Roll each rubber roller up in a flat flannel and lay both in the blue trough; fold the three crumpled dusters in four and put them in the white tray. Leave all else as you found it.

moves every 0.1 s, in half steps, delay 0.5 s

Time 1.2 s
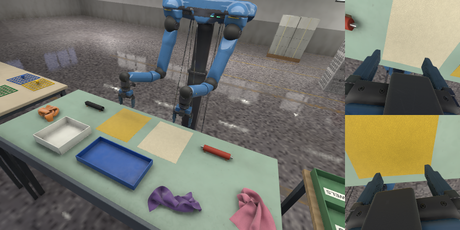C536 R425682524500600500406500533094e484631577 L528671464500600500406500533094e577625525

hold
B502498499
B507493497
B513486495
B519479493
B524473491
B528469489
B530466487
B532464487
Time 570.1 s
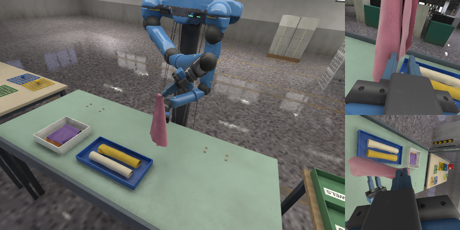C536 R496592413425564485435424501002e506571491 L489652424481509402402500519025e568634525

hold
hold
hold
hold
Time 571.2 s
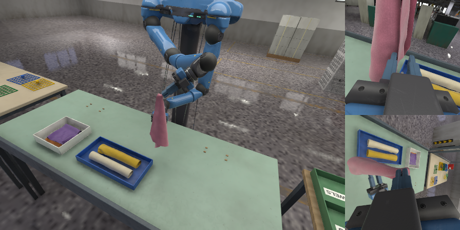C536 R496592413425564485435424501002e506571491 L488652422484509402401500516025e563634522

L490502495500510500500
L495500497
hold
hold
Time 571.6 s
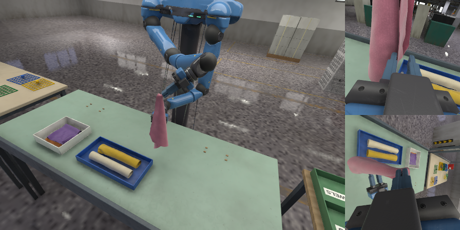C536 R496592413425564485435424501002e505571491 L487652421481509402402500519025e563634522

hold
hold
hold
hold
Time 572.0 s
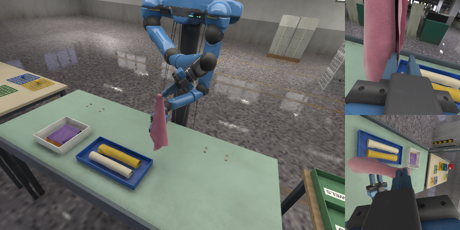C536 R496592413425564485435424501002e506571491 L485652419474509404403500526025e563634523

L497500499500500500495
L497500499500500500490
L499500496
L499500496500500500485
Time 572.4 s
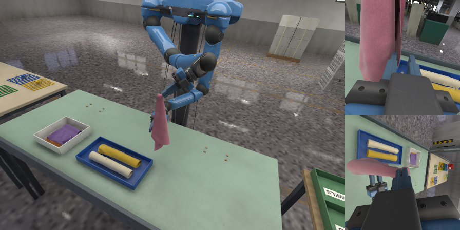C536 R496592413425564485435424501002e506571491 L485652419474509404403500526025e564634523

L499500496
L499500498500500500497
L499500498
L499500498500500500495
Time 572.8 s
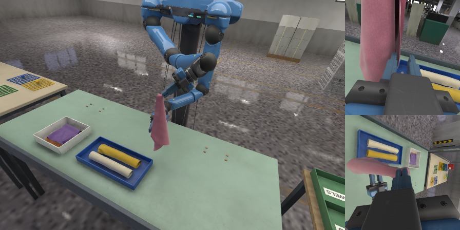C536 R496592413425564485435424501002e506571491 L485652419474509404403500526024e563634522

L499500496
hold
hold
L500500500
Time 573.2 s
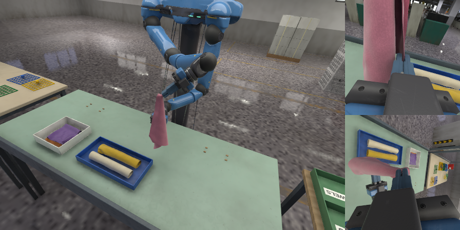C536 R496592413425564485435424501002e506571491 L484652418475509404403500526005e563634522

hold
hold
hold
hold
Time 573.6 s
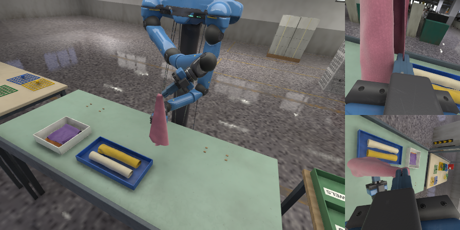C536 R496592413425564485435424501002e506571491 L484652417475509404403500526002e562634522

hold
hold
hold
hold
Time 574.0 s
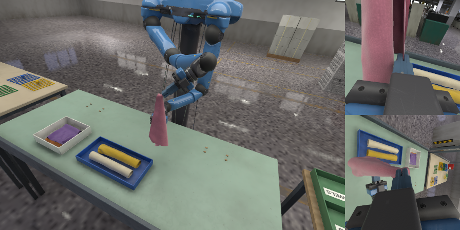C536 R496592413425564485435424501002e505571491 L484653417474509404403500526002e562634521

hold
hold
hold
hold
hold
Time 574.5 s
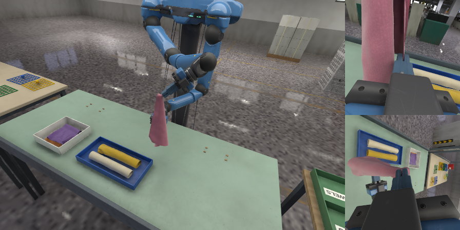C536 R496592413425564485435424501002e505571491 L484653417474509404403500526002e562634521

hold
R495502504491504499500 L508492510501502496500
R490506508484508495500 L516488522503506491500
R484508509479512494500 L518484530505508488500
R483506512475512493500 L521482533502508487500
R483508512474514492500 L524480534501510485500
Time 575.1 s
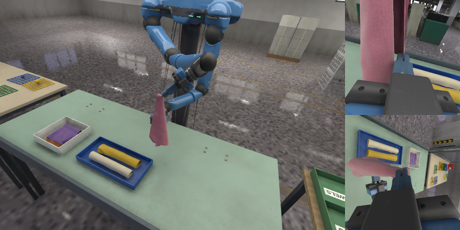C536 R496592413425564485435424501002e505571491 L484653417474509404403500526002e562634521

R481508513472514490500 L524480534503510484500
R480508511472514490500 L523480532503510484500
R481510513474516490500 L523480531503510482500
R481510513473516488500 L523480526503512482500
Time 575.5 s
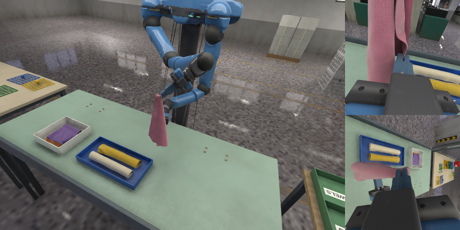C536 R495593413426565483433427510002e504578493 L486651420472512405404504529002e567634525

R481510513473514488500 L522482522503512482500
R482510514475514487500 L522484516502510480500
R482510514475514487500 L523484512502510480500
R482510514475512487500 L524484509502510480500
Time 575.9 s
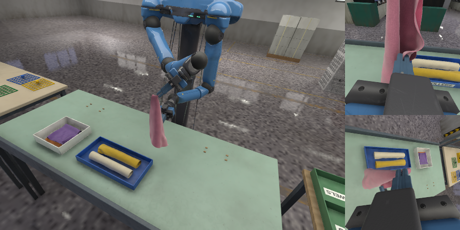C536 R490595416429566476430437534002e501588497 L492646429466519408408515537002e576633532

R482510516477512487500 L524484509501512479500
R483512518476514485500 L525484507501512479500
R483512518476514485500 L528484503501512479500
R482510521476512485500 L530484503501512479500
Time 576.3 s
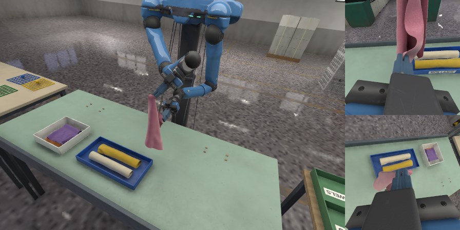C536 R486597419432567470430453554002e497596501 L497642434462526411415527545002e581632537

R483510520475512483500 L528484503503514478500
R484512522477514482500 L528486501503514478500
R484514522477514482500 L529486499501514479500
R486514521479514480500 L527486500501516479500
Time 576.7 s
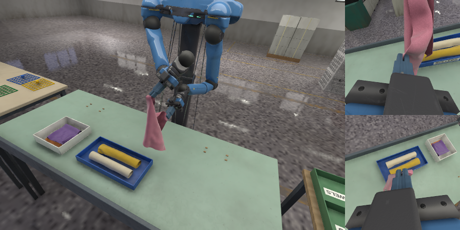C536 R482600423437568464432473568002e493603506 L503639436458533415424539553002e583631542

R487514523479514480500 L527486500501516479500
R487516523481514479500 L525486500501516479500
R488516523481514479500 L523486501501516479500
R491516524482516478500 L521486500502516480500
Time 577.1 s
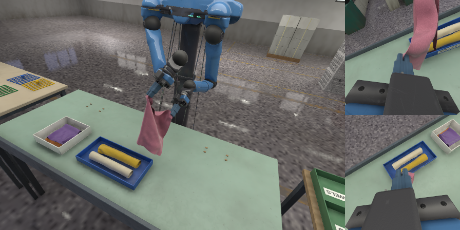C536 R478602427442569457437495577002e489610511 L509635436456542421437549561002e581630545

R492518526482516476500 L521488500502516480500
R493520530483516474500 L520486498500516481500
R495520531483516474500 L520486498503516482500
R497522530484518476500 L520486498503518482500
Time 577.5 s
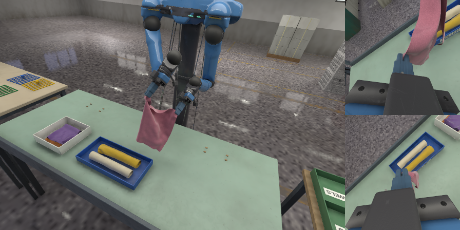C536 R475605432447570452445515582002e485616518 L515633436454549426452556567002e576631546

R498524532484518476500 L519486500501518483500
R498524534485518473500 L518488498501518483500
R498522534485518473500 L516492499501516483500
R500522532486518475500 L515494499501516483500
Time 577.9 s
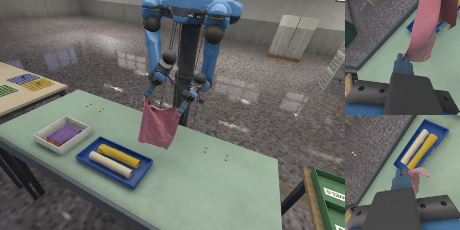C536 R473610438455572448462537584002e481622525 L520630436453558433472562573002e572632542

R500524532488518475500 L515496499501516483500
R500524534489518474500 L514498498501516483500
R503524535489518474500 L512502498499516485500
R504524537491520473500 L511502501498516486500
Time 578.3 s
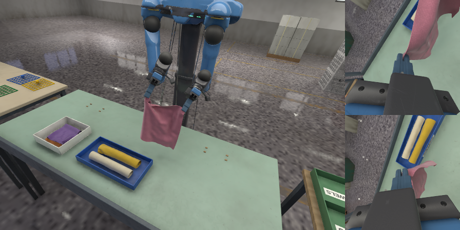C536 R473614444461573444479552583002e478626533 L524627436453564439488564576002e568633535

R503524535494520475500 L511502501498514486500
R502522531494518477500 L508502499498512488500
R502516525496514482500 L506502500499510492500
R501510515499508490500 L504500501500506494500
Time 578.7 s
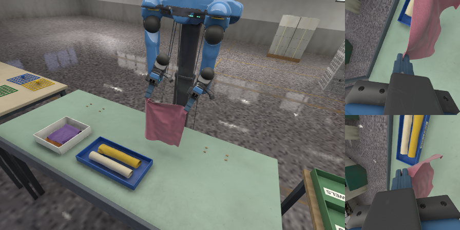C536 R473619452468575442502562578002e474630543 L527626436454570445506564577002e566634529

hold
R500500500
hold
hold
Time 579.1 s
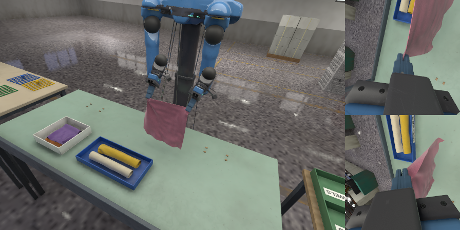C536 R473625460475577441529564571002e472633552 L530626436456575450523563574002e565634525

hold
hold
hold
hold
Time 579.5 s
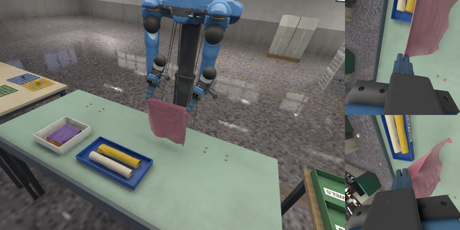C536 R474627462476578442534563570002e471633554 L530627436457576451527562574002e565634524

hold
hold
hold
hold
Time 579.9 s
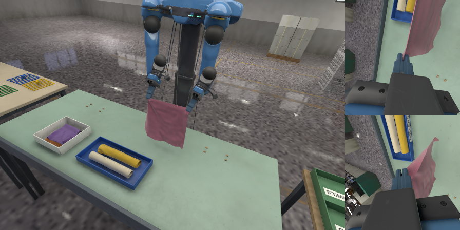C536 R474626462476578442534563570002e471633554 L530626436457576451526562573002e565634524

hold
hold
hold
hold
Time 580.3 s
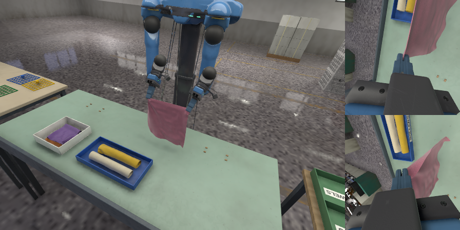C536 R474626462476578442534563570002e471633554 L530627436457576451526562574002e565634524

hold
hold
hold
hold
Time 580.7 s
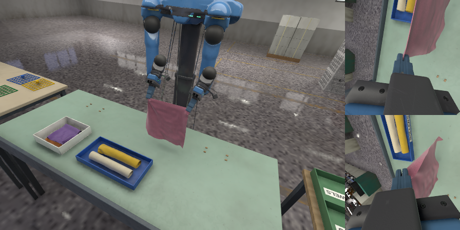C536 R474626462476578442534563570002e471633554 L530627436457576451526562574002e565634524

hold
hold
hold
hold
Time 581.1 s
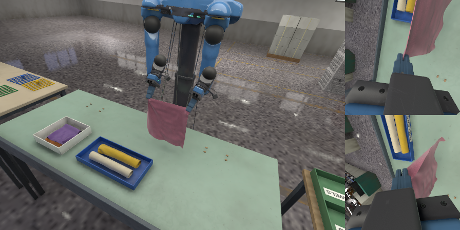C536 R474626462476578442534563570002e471633554 L530627436457576451526562574002e565634524

hold
hold
hold
hold
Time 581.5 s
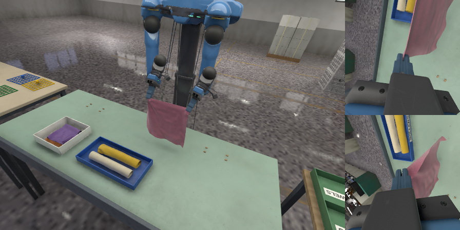C536 R474626462476578442534563570002e471633554 L530627436457576451526562574002e565634524

hold
hold
hold
hold
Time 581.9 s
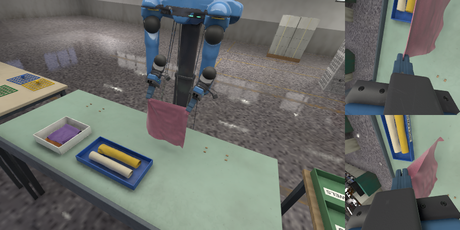C536 R474626462476578442534563570002e471633554 L530627436457576451526562573002e565634524

hold
R503504510502500499500 L505504509502502499500
R508510518 L510510518
R509512522502500499500 L511510522502500499500
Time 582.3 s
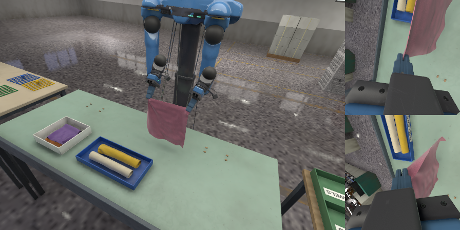C536 R474626462476578442534563570002e471633554 L530627436457576451526562574002e565634524

R510510524504500499500 L510510524504500499500
R510510524 L509510522
R509510520504502499500 L511512522504500499500
R509510520 L511512520503500497500
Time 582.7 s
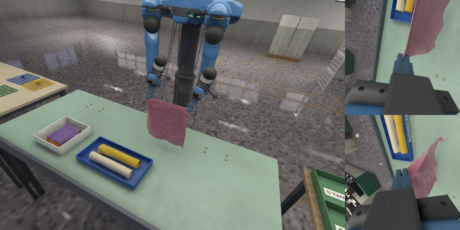C536 R474627463477578442534562571002e471633555 L531627437457576452527562574002e565634525

R509510520504500499500 L510510518503500497500
R504506513 L506504513
hold
L500500500
